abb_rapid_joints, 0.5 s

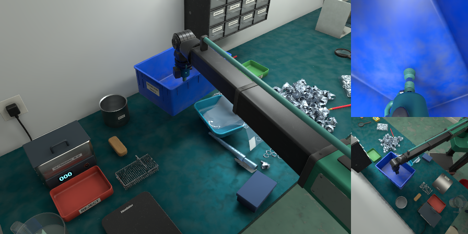R joints -35 91 224 224 0 -91 -80, 813 528 146, 0 0 -100, -91 -41 0, 0. Torso joints 579. Camera -62 425 798, 73 12 -68, 13 -99 -4
MoveAbsJ [-34.7,90.7,224.2,224.2,-0.1,-90.8,-79.8], vmax, fine, tool0;
g_MoveTo 0.0;
Set_torso [578.7];

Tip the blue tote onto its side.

MoveAbsJ [-33.6,91.0,243.6,243.6,0.0,-90.8,-66.3], vmax, fine, tool0;
